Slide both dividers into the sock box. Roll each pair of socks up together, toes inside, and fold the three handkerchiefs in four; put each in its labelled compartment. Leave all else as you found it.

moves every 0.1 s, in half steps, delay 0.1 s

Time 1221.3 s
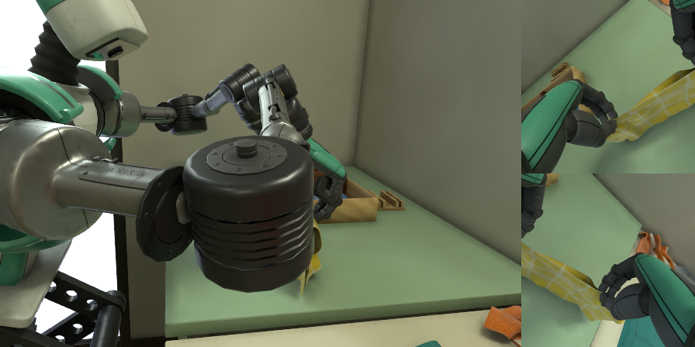C516 R526562414492600497596509526000t517545622i524558624m506555624r490543556l478542551e501530325 L515563453491600498404491474000t517455622i523443624m506446623r490457556l478458551e458538520

R473488493499500504500 L472488494
R472488494 L472488494499500502500e496486505
R475490494 L474488495e495480506
R484492495499498502500 L482492497500500503500e496484505
hold
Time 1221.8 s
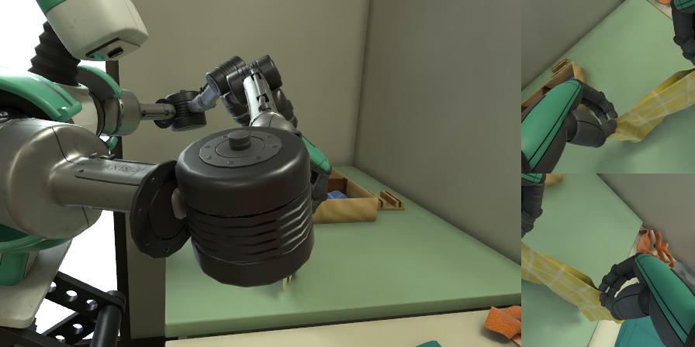C516 R519559412490599497596511526000t517545622i524558624m506555624r490543556l478542551e500528324 L508561452490599497404489474000t517455622i523443624m506446623r490457556l478458551e457536521

hold
R500502500
hold
hold
hold
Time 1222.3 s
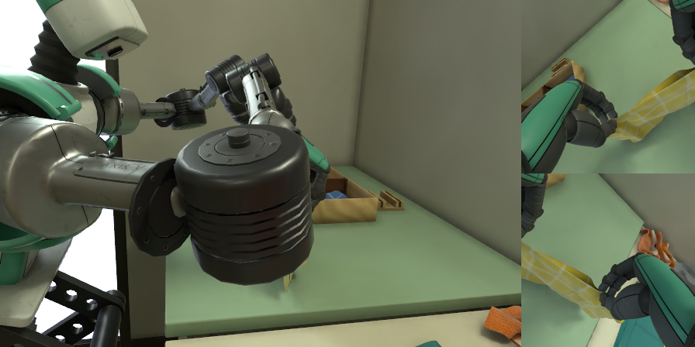C516 R519559412489599496596512526000t517545622i524558624m506555624r490543556l478542551e500527324 L508560452489599498404488474000t517455622i523443624m506446623r490457556l478458551e457535521

hold
hold
hold
hold
hold
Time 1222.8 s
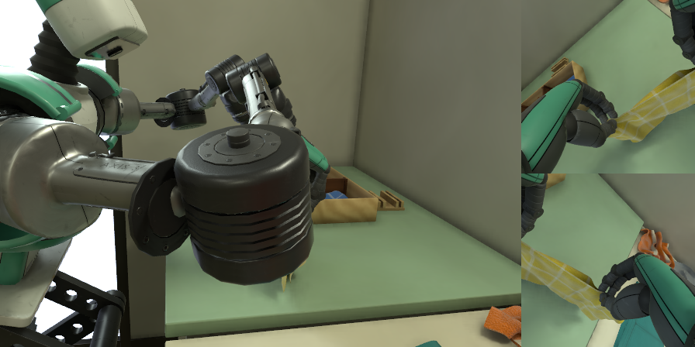C516 R519559412489599496596512526000t517545622i524558624m506555624r490543556l478542551e500527324 L508560452489599498404488474000t517455622i523443624m506446623r490457556l478458551e457535521

hold
hold
hold
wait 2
R509502502 L508502503
R518506506 L518506506
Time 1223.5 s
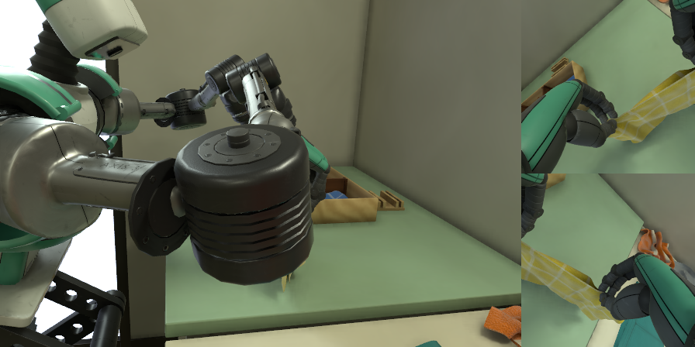C516 R519559412489599496596512526000t517545622i524558624m506555624r490543556l478542551e500527324 L508560452489599498404488474000t517455622i523443624m506446623r490457556l478458551e457535521

R524508508 L524508508499500502500
R524508508 L524508508
R524508508502500501500 L522508507
R522508507 L522508507
R522508507499500502500 L524506508500498500500
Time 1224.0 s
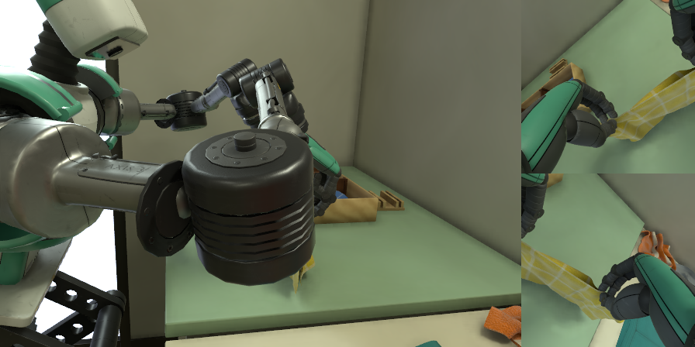C516 R524561414489599496596512526000t517545622i524558624m506555624r490543556l478542551e501528326 L513562453488599497404487474000t517455622i523443624m506446623r490457556l478458551e457536521

R522506507 L524506508
R524508508 L524508508
R524508508502502501500 L524508508499500502500
R522508507 L522506507
R522506507 L522506507
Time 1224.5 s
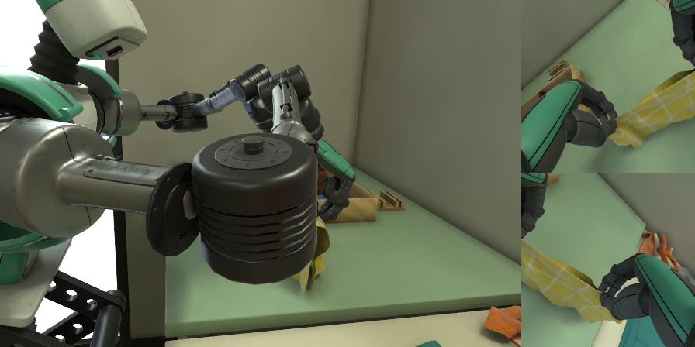C516 R530563416487599496596513526000t517545622i524558624m506555624r490543556l478542551e502530328 L519564455487599497405487473000t517455622i523443624m506446623r490457556l478458551e458537520

R524506508 L522508507
R524508508500500500500 L524508508
R520510507499500502500 L522510507499500502500
R518512506500500503500 L519512504
R518514506500500503500 L516514505498500503500
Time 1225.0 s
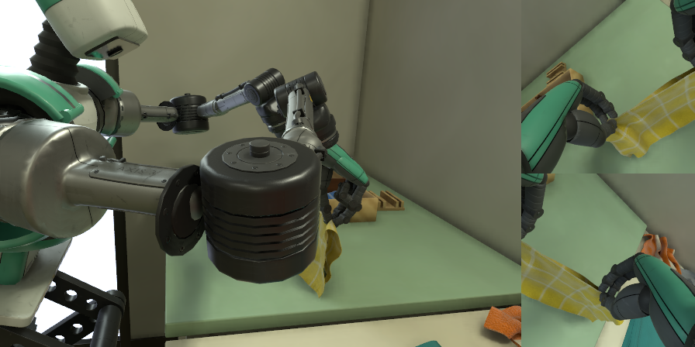C516 R536565418486599496596514526000t517545622i524557624m506555624r490543556l478542551e503531331 L525566457486599496405486474000t517455622i523443624m506446623r490457556l478458551e459538519

R519514504500500503500e502500507 L516514505
R516514505 L518514506500500503500
R516514505499500502500 L518514506500500503500
R518514506498500503500 L518514506
R518514506 L518514506499500502500
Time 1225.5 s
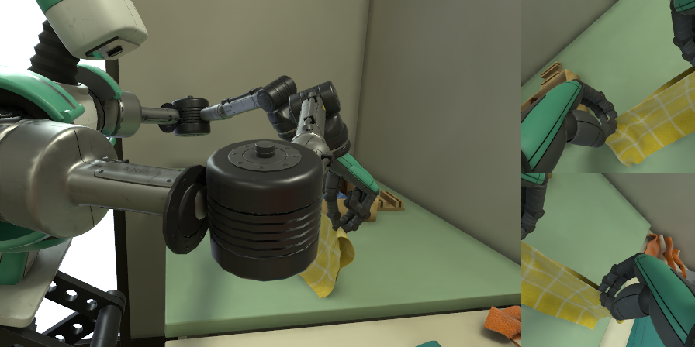C516 R540569419484599496595517526000t517545622i524557624m506555624r490543556l478542551e504531333 L530570458483598495405483474000t517455622i523443624m506446623r490457556l478458551e461539517

R516514505500500503500 L518514506499500502500
R516516505500500503500 L518514506499500504500
R516516505 L518514503e506498495
R518514506499500502500 L518514503499500502500
R518514506500500503500 L516514505499500502500
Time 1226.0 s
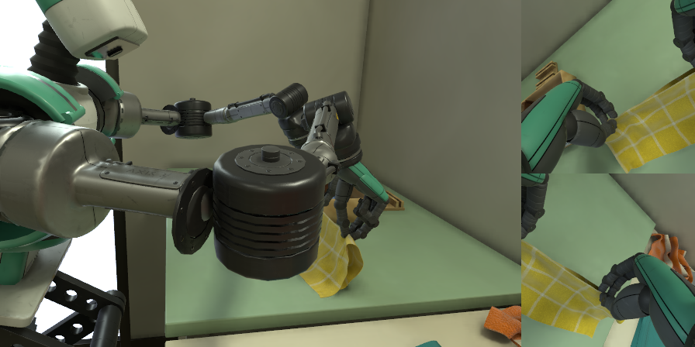C516 R545573420481598495595520526000t517545622i524557624m506555624r490543556l478542551e505533336 L534574459480598495406480474000t517455622i523443624m506446623r490457556l478458551e462540516

R516514505499500504500 L515514506
R515516503 L516514505499500504500
R515516503499500502500 L516516505
R516516505499500502500 L516516505
R516514505500500503500 L515516506499500502500
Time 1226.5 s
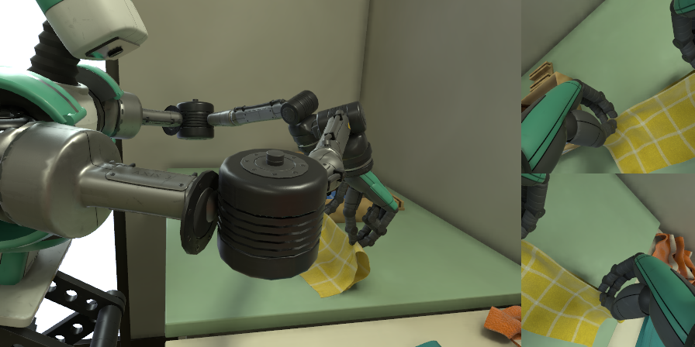C516 R549577421478597494594523526000t517545622i524557624m506555624r490543556l478542551e505535339 L538578461478597494406477474000t517455622i523443624m506446623r490457556l478458551e464541514

R515514506500500503500 L516514505498500503500
R516514505500500503500 L516514505
R516514505498500503500 L515514503500500503500
R515514503 L514514505500500503500
R514516505499500502500 L516514505
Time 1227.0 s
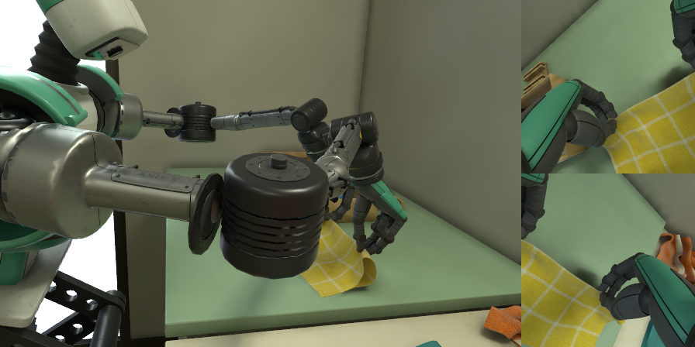C516 R553580423475597494593526525000t517545622i524557624m506555624r490543556l478542551e506536342 L542582462476597493407475474000t517455622i523443624m506446623r490457556l478458551e465542512

R515516506500500503500 L516516505499500502500
R516516505499500504500 L516516505499500504500
R518516503 L518518506
R518518506499500502500 L519518504
R518518506499500502500 L516518505499500502500
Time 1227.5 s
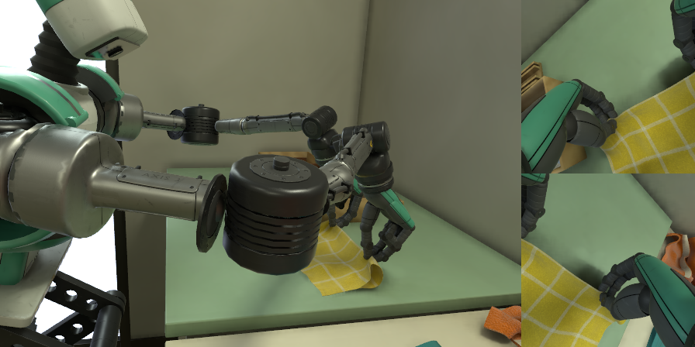C516 R557585424472596493592529525000t517545622i524557624m506555624r490543556l478542551e507538346 L547586463472596492408471474000t517455622i523443624m506446623r490457556l478458551e468543509

R518518506 L518516506498500503500
R516516505500500503500e501498518 L518516506
R510510503
R504502501
hold
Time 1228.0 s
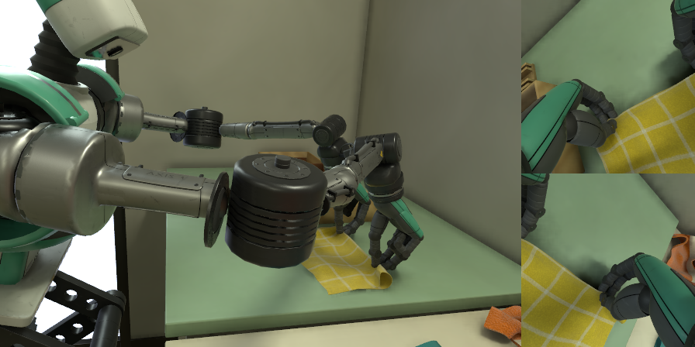C516 R562589425470595492592531525000t517545622i524557624m506555624r490543556l478542551e507538351 L551590464470595491408469475000t517455622i523443624m506446623r490457556l478458551e469544506

hold
L500500500
L500500500502500501500
hold
hold
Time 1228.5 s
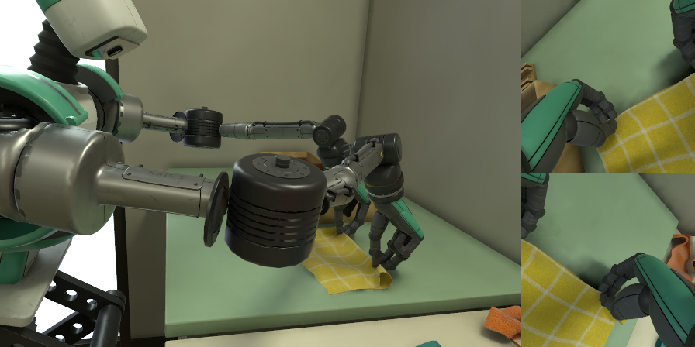C516 R562589425470595492592531525000t517545622i524557624m506555624r490543556l478542551e507538351 L551590464470595492408469475000t517455622i523443624m506446623r490457556l478458551e469544506

hold
L500498500
R500498500500500497500t500507497i499496499m499496498r500500501l500499501 L500496500500500497500t500493497i499505498m500503499r500500501
R502496501501500496500t499499500i499499500m499500500r500498504l500500503 L503496500501500496500t499501500i500501500m500499501r500501504l501502503
R502494501502500494500t498488502i500504501m500506501r500497508l501498504 L503494500502500494500t499511502i500496501m500493502r500503506l501501505
R502494501500500493500i500503501r500498505l501498507 L503494500503500492500t498511503m500494502r500501505l501502507
R501494498502500491500t499486502i500507501m501509501 L502494501503500492500t499514502i501492501m500491501
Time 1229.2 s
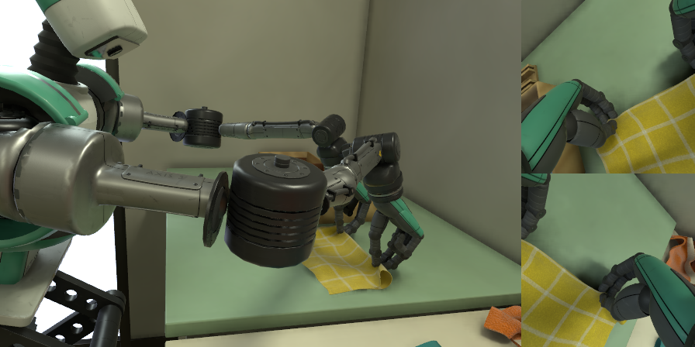C516 R562588425473596493593528525000t516542622i523558624m506556624r490541560l478541554e507538350 L551590464473596492408471475000t516458622i523442625m506444624r490459560l479460554e469544506

R501494498503500492500t500494501i500502501m500503501r500500502l500499504 L502496501503500492500t500506501i501497500m500497500r500500502l500501503
R501494498503500492500t500493500i500506500m500506500 L502496501502500494500t500507500i500494500m500494500r500500502
R502494501502500494500t500498500i500502500m500502500r500500502 L503494500502500494500t500502500i500499500m500499500r500500502l500500501
R505488504502500491500t500494500i500506500m500505500r500500502 L504488501502500491500t500505500i500495500m500495500r500500502
R508482503502500491500t500498500i500502500m500502500 L506482502503500490500t500502500i500498500m500498500
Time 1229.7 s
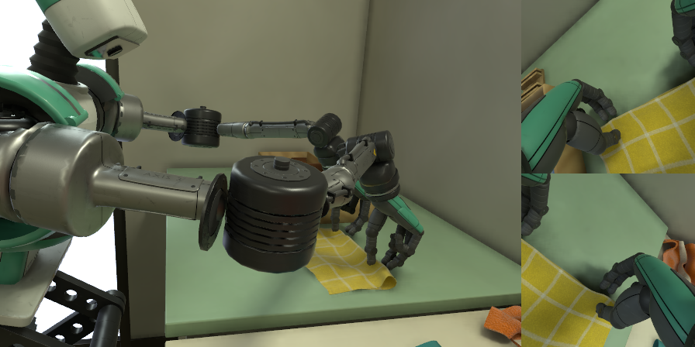C516 R563587425479598494594522526022t515528624i524566625m506566625r490540564l478539559e507538348 L552589465478597495406478474023t515472624i524434625m506434625r490459564l479461559e468544508

R510478503503500490500t500495500i500505500m500505500 L508478503503500490500t500505500i500495500m500495500
R509476502502498491500t500498500i500502500m500502500 L509476502502502491500t500502500i500498500m500498500
R504474488503494492500t500496500i500504500m500504500 L497476498500508493500t500504500i500496500m500496500
R496472475502488494500i500502500m500502500 L484476491502514494500i500498500m500498500e489488519
R492472467502484497500t500496500i500503500m500503500 L475476487501518496500t500504500i500497500m500497500
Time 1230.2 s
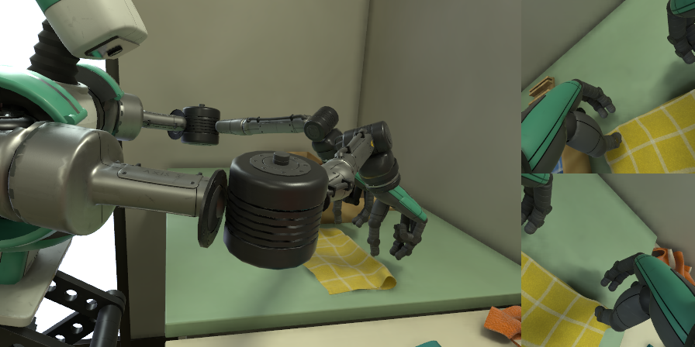C516 R565582425487599496595514528032t515524624i524571626m506571625r490540566l478539560e506536346 L554584465486599496404486476032t515476624i524429625m506430625r490459565l479461560e467543509

R492470467502484497500 L473474485501518496500
R492468467502484497500t500497500i500502500m500502500 L472474487500518497500t500503500i500498500m500497500
R492468467502484497500i500502500m500502500 L474474488500518497500i500498500
R492470467501484498500t501498500i500502500m500502500e489486462 L473474485500520497500t500502500i500498500m500498500
R492470467501484498500t501498500i500502500m500502500 L475476487501520496500t500502500i500498500m500498500
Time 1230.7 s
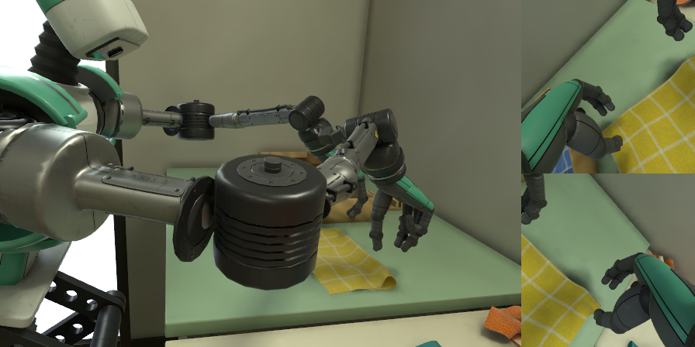C516 R563575417491600496591510541040t514519624i524574626m506574625r490540566l478539560e504535335 L548577462490599499401490491040t515481624i524426625m506425625r490459566l479461560e464541514

R494470468501484496500i500502500m500502500 L475476487501520496500i500498500m500498500
R493474470501486496500 L476478489500518497500
R495482479501490498500 L484484491
L494492495500504500500
hold
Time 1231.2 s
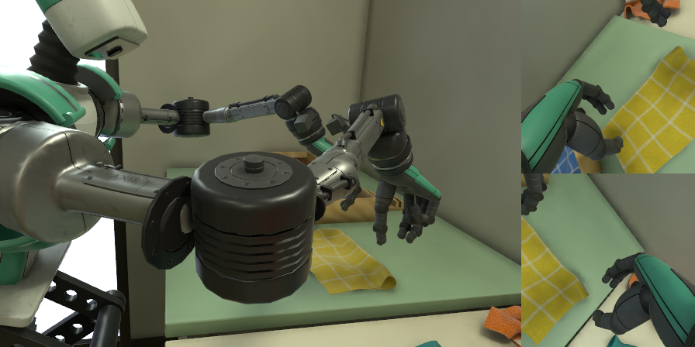C516 R562568410495600496585507552044t515517624i524577626m506577625r490540566l478539560e501533326 L542572459493600501400493506044t515482624i524423625m506423625r490459566l479461560e461540517

hold
hold
R496492492500502500500 L499504494500514500500m500501500
R495486484 L498508489498526499500
R494482478501504498500 L498510486498534499500
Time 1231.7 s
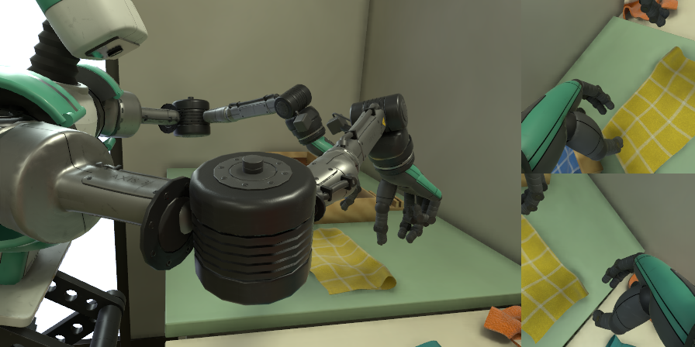C516 R561568409494600496585507552044t515517624i524577626m506577625r490540566l478539560e501533326 L542572458493600501401493509044t515482624i524423625m506423625r490459566l479461560e461540517

R491484478 L496510485498534496500
R492482477501504498500 L496510485498534496500m500499500
R491482478 L496510485497534498500
R494482478500504500500 L498510486498536499500
R493484480500504500500 L499510484500536497500
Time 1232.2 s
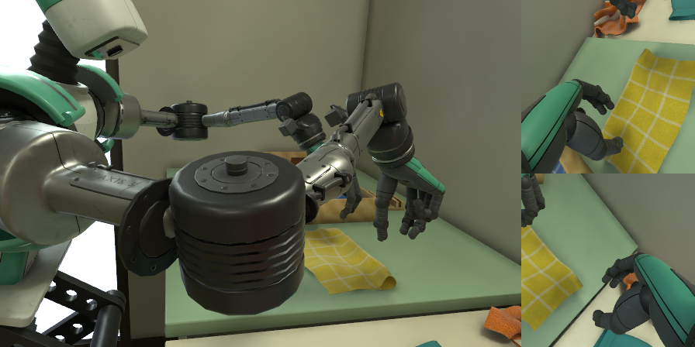C516 R560564404495600497587506549044t515517624i524577626m506577625r490540566l478539560e499532321 L542575455495600501407495537044t515483624i524423625m506423625r490459566l479461560e459543518

R494484478 L498512486500534497500
R494484478501502498500 L496510485497534498500e501504498
R493484480501502498500 L496510485497534498500
R493484480501504498500 L498508486498534499500t500501500
R491484478500504500500 L498510486498534499500
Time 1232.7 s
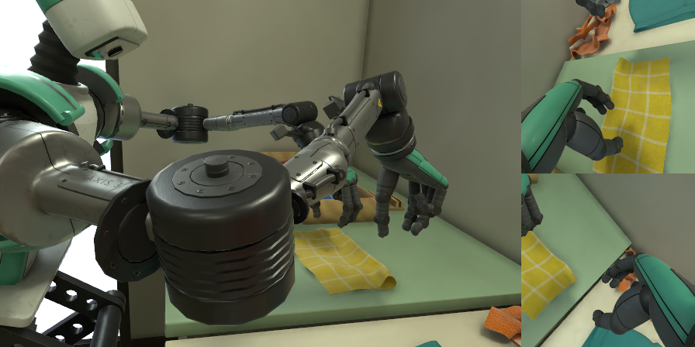C516 R558560399496600498588504547044t515517624i524577626m506577625r490540566l478539560e496531317 L541578451498600501423497564044t515483624i524423625m506423625r490459566l479461560e460544517

R492484477500504500500 L498510486498534499500
R494484478 L496512485498534496500
R494482478501502498500 L498512486498534496500
R490482480501504498500 L501516486498532499500
R488482479501504498500 L501518486500530500500
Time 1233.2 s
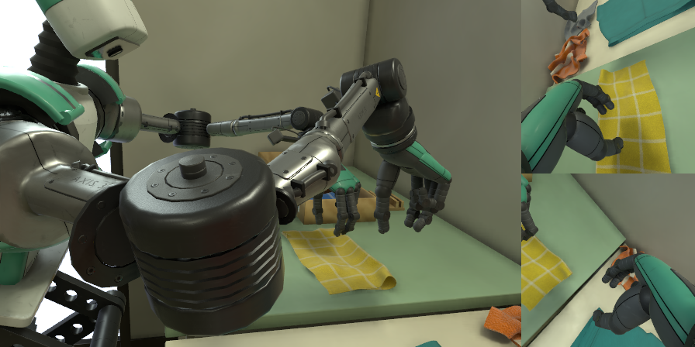C516 R556556393497600499589504545044t515517624i524577626m506577625r490540566l478539560e494530313 L541581447500600500445500584045t514483624i524423625m506423625r490459566l479461560e462547514

R488484479500504497500e486488482 L498522486500528500500
R488482479 L498522486500528500500
R487482480502502497500 L500522487500528500500
R490482480502502497500 L501520488500526500500
R492490487501502498500 L500514490500516500500
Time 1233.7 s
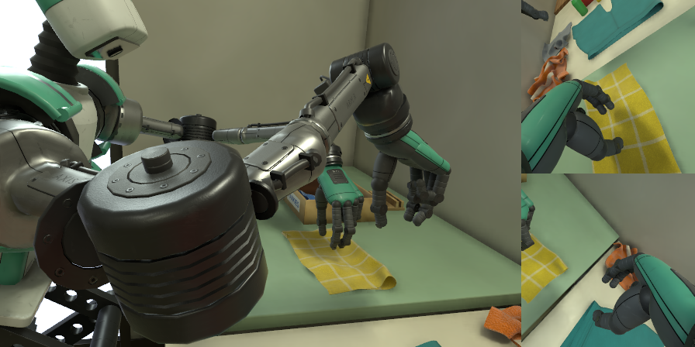C516 R554552388499600499591501542044t515517624i524577626m506577625r490540566l478539560e490528308 L541586444500600500468500595045t514483624i524423625m506423625r490459566l479461560e466550509

hold
L500500500500502500500
hold
L500498500
hold
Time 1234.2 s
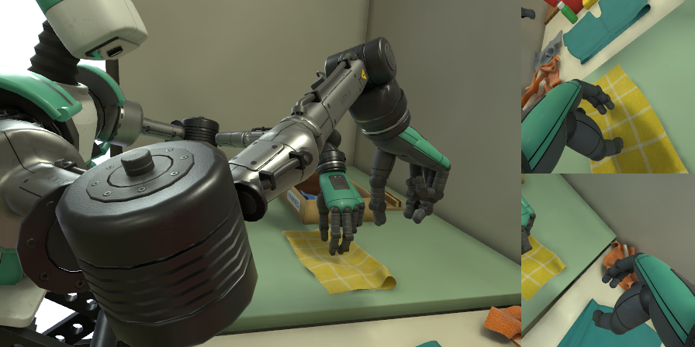C516 R553551387500600500591500541044t515517624i524577626m506577625r490540566l478539560e489528307 L541588443500600500476500597045t514483624i524423625m506423625r490459566l479461560e467551507

L498504499
L498512499
L498518499498498499500
L500520500
L500516500e498500503
hold
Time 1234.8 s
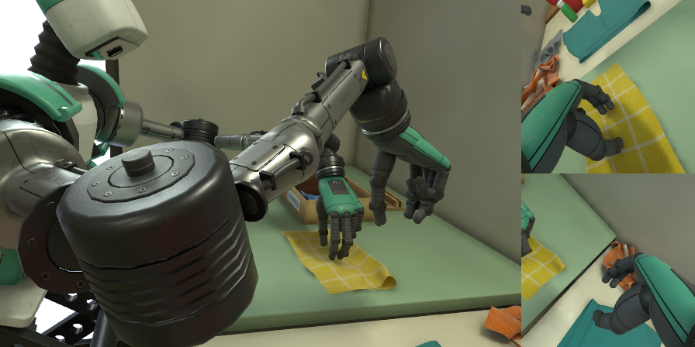C516 R553551387500600500591500541044t515517624i524577626m506577625r490540566l478539560e489528307 L541591443500600499475501597045t514483624i524423625m506423625r490459566l479461560e466552507

hold
hold
L499500502
L500504500
L500508500
L498508499
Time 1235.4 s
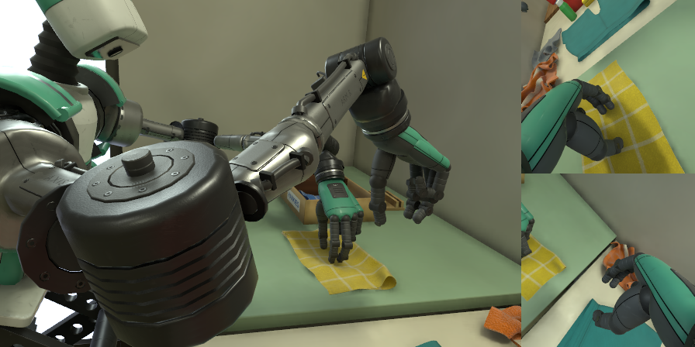C516 R553551387500600500591500541044t515517624i524577626m506577625r490540566l478539560e489528307 L541592443501600499475501597045t514483624i524423625m506423625r490459566l479461560e466552508

L498508499
L500510500t501500500
Li500499500
hold
L499510502499500502500
hold
Lm500499500
hold
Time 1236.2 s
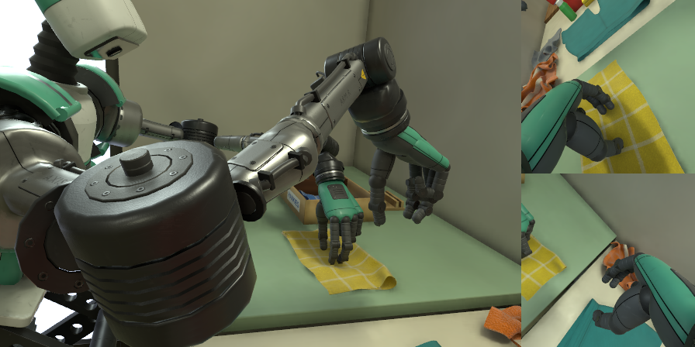C516 R552551387500600500591500541044t515517624i524577626m506577625r490540566l478539560e489528307 L541593443501600499475501597046t514484624i524423625m506423625r490459566l479461560e466552507

hold
Lt501497500i500501500m500501500
Lt501491499i499505499m500504499r500500499l500500498
Lt502484498i499508499m500507499r500500497
L500508500t502483497i499508499m500508498l501500497
Lt501486497i500507499m500507498r500500497
Lt500494499i500505500m500504500r500500497l501499498
L499508502t499510503i501498501m500497502r500500502l500500502
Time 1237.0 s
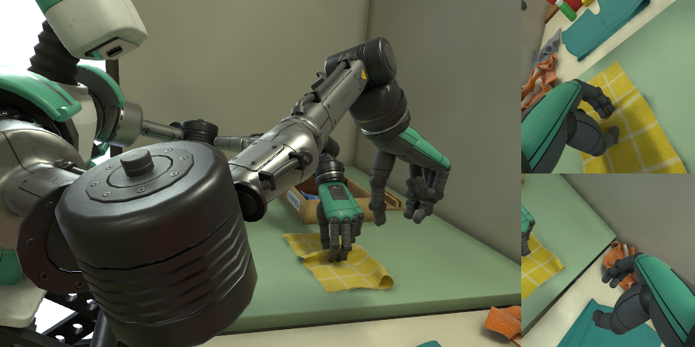C516 R553551386500600500591500541044t515517624i524577626m506577625r490540566l478539560e489528307 L541593442500600499475501597019t516466621i523432624m506432623r490460562l479461556e466552507

Li501495502r500500502l500501504
Lt499508502i501498501m500499501r500500504l500501503
L499510502t500506501m500501501
L499512502t500503501m500501501
Lt500496500i500502500m500502500
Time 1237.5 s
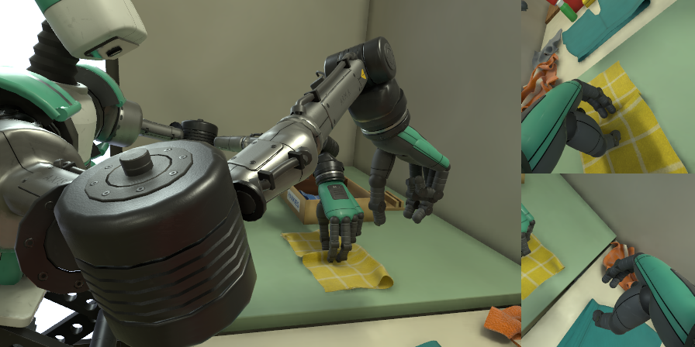C516 R553551387500600500591500541044t515517624i524577626m506577625r490540566l478539560e489528307 L541593442501600498475502597027t515473623i524432625m506431625r490460565l479461559e466552507

L498510503t501489498i499505499m500504498r500500497l500500498
Lt501484496i499507499m500507498l501500497
Lt502486496i499507498r500500497
Li500506499m500504499r500500497l501499497
Lt500496499m500503499
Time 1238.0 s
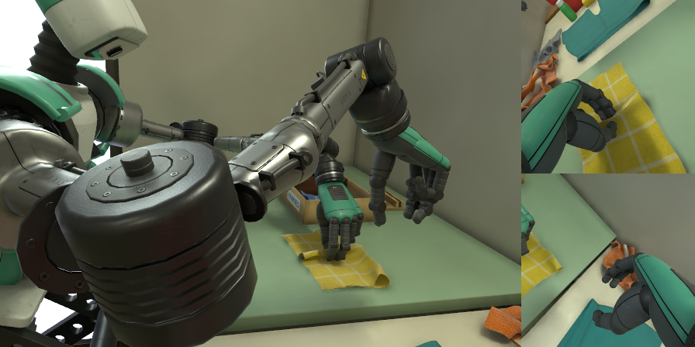C516 R553551387500600500591500541044t515517624i524577626m506577625r490540566l478539560e489528307 L541593442500600498475502597005t516458620i523438623m506438623r490460562l479461556e466552507

L500508503t500497500i500503500m500503500r500500497l500500498
L499510502i499503500r500500497l500500498
Lt500497500i499504500m500503500l500500498
Lt500495498i499504499m500504499r500499498l500499498
Li500505499
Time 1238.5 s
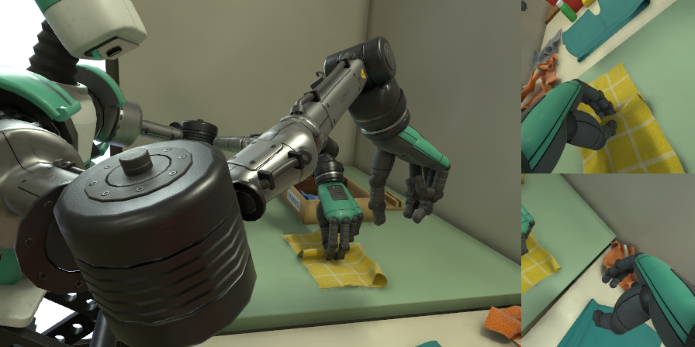C516 R552550387500600500591500541044t515517624i524577626m506577625r490540566l478539560e489528307 L541593442501600498475502597001t516457621i523441624m506440623r491460558l479460553e466552507

Lt500494498m499504499l500499499
Lr499499499l500499499
Li499505499
Lt500493498m500504499r499499499l500499499
Lr500498499
L499510504
Lt501492497i500506498m500505498
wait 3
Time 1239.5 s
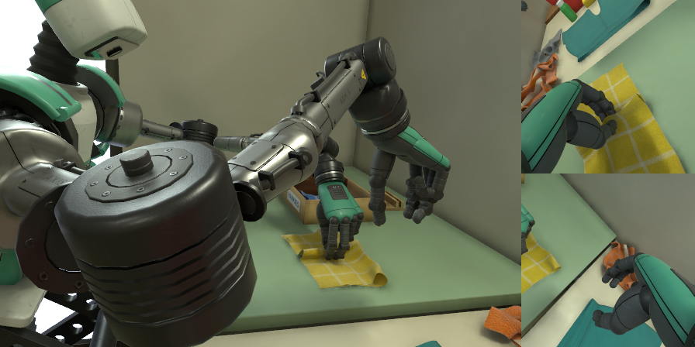C516 R553551387500600500591500541044t515517624i524577626m506577625r490540566l478539560e489528307 L541593442501600498475502597000t517456621i524442624m506441624r490457556l478458551e466552507

L499498502
L499486502
L499474502
L498468499t500492497
R498498499 L497466498
L498468499502500501500
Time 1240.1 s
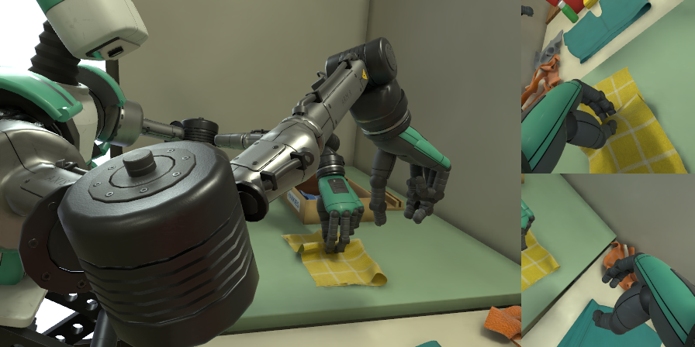C516 R553551387500600500591500541044t515517624i524577626m506577625r490540566l478539560e489528307 L541589443500600499475501597000t517456621i524442624m506442624r490457556l478458551e466551508

L499468502
L500468500
L498468499
L498468499
L498468499
